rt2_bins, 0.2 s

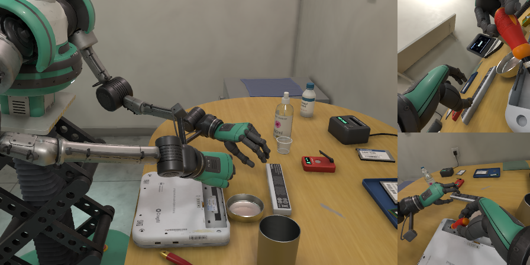R 492 -249 107, -7 73 -68, 100 5 -5, 16, tips 15 30 124, 23 61 125, 6 62 125, -10 43 56, -22 42 51. L 620 -146 72, 68 -27 -69, -45 59 -67, 44, tips 15 -17 124, 23 -76 125, 6 -76 125, -10 -40 66, -22 -39 59. Camera 439 -1012 574, 2 90 -43, 100 -3 0

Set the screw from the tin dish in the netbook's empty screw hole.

0 129 130 127 128 128 128 252 128 128 128 128 128 128 128 128 128 128 128 128 128 128 128 128 128 128 128 128 128 138 128 128 128 128 128 128 128 128 128 128 128 128 128 128 128
